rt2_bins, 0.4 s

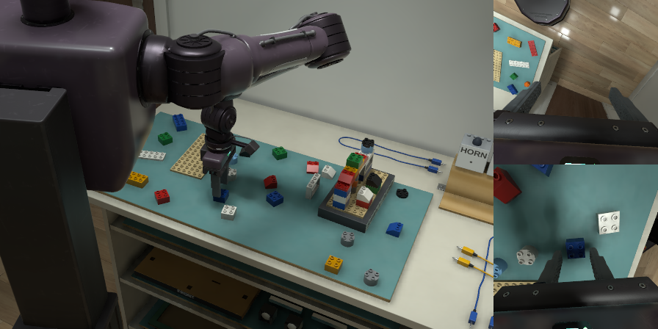R 370 -207 54, 0 0 -100, -98 19 0, 44. L 432 353 455, 0 0 -100, 0 100 0, 110. Base. Camera -758 -415 991, 79 10 -60, 13 -99 1

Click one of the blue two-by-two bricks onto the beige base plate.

0 128 128 116 128 128 128 154 128 128 128 128 128 128 0 128 128 128
